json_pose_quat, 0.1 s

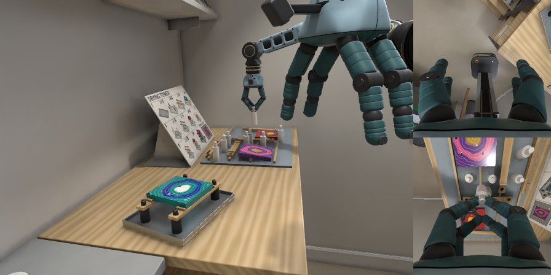R 169 -737 179, -1 0 -100, 81 -59 -1, 6, tips 18 -11 130, 19 11 130, -19 6 129, -19 -5 129. L 497 40 303, 0 0 -100, 0 -100 0, 112, tips 19 66 131, 19 -66 131, -19 -66 131, -19 66 131. Base. Camera 739 286 372, -32 -91 -26, -94 34 -6
{"right": {"position": [0.169, -0.737, 0.179], "rotation": [0.002, -0.891, -0.454, 0.004], "gripper": 0.006, "thumb": [0.018, -0.011, 0.130], "index": [0.019, 0.011, 0.130], "middle": [-0.019, 0.006, 0.129], "ring": [-0.019, -0.005, 0.129]}, "left": {"position": [0.497, 0.040, 0.303], "rotation": [0.001, -1.000, 0.000, 0.001], "gripper": 0.112, "thumb": [0.019, 0.066, 0.131], "index": [0.019, -0.066, 0.131], "middle": [-0.019, -0.066, 0.131], "ring": [-0.019, 0.066, 0.131]}, "base": [0.000, 0.000, 0.000]}

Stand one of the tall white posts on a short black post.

{"right": {"position": [0.260, -0.719, 0.177], "rotation": [0.000, -0.891, -0.454, 0.000], "gripper": 0.000, "thumb": [0.018, 0.000, 0.126], "index": [0.019, -0.008, 0.122], "middle": [-0.019, -0.007, 0.122], "ring": [-0.019, 0.008, 0.122]}, "left": {"position": [0.498, 0.040, 0.302]}}
